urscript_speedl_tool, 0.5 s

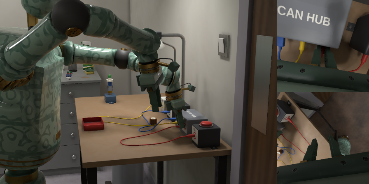R 57 297 1123, 17 98 13, -28 17 -94, 30. L 171 455 1411, 23 97 6, 19 2 -98, 11. Base. Camera 503, 0 22 98, 100 1 0

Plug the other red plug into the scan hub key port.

speedl(in_tool([0.001, 0.000, 0.000, 0.00, 0.00, 0.00]), a=5) # right
rq_move(186) # right
speedl(in_tool([-0.023, 0.001, -0.007, 0.00, 0.00, 0.00]), a=5) # left
rq_move(254) # left
set_base([0.001, 0.000, -0.002])
